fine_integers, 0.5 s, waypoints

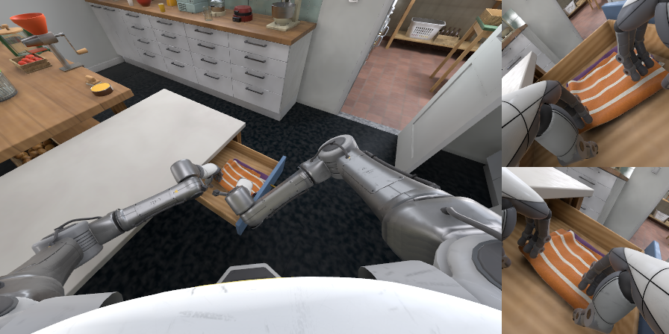R 504 19 711, 9 19 -98, 91 -42 0, 29, tips 15 28 134, 25 74 135, 6 74 135, -11 74 131. L 577 133 711, 1 3 -100, -78 63 1, 30, tips 15 -28 135, 25 -73 135, 7 -74 135, -11 -74 132. Base. Camera 129 -5 1415, 60 -5 -80, -9 -100 0
50384,1910,71120,-25474,-16215,-2741,2941,1487,2803,13403,2473,7378,13526,623,7351,13498,-1129,7410,13127,57743,13261,71124,-13441,28144,421,2957,1476,-2769,13458,2462,-7327,13549,663,-7364,13540,-1141,-7389,13154,0,0,0

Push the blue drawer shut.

49364,1063,86269,-25834,-16424,-2193,2921,1465,2784,13403,2472,7313,13526,621,7358,13495,-1126,7416,13124,56558,12512,86405,-13410,28522,-191,2915,1468,-2830,13453,2460,-7333,13547,660,-7326,13535,-1137,-7351,13150,-9,0,-5
